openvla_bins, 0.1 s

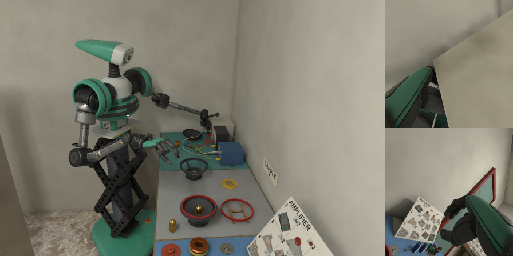R -83 130 1090, 62 77 -17, 64 -61 -46, 29, tips 15 25 124, 23 68 125, 6 69 126, -10 40 66, -21 39 59. L 128 16 2150, 13 87 47, 4 47 -88, 6, tips 14 -35 124, 23 -56 125, 6 -55 126, -10 -43 56, -22 -42 51. Base. Camera 886, 2 -92 -38

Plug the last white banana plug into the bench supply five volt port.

128 128 128 128 128 128 77 128 128 128 128 128 128 128 128 128 128 128 128 128 128 128 126 127 128 128 128 128 0 128 128 128 128 128 128 128 128 128 128 128 128 128 128 128 128 128 128
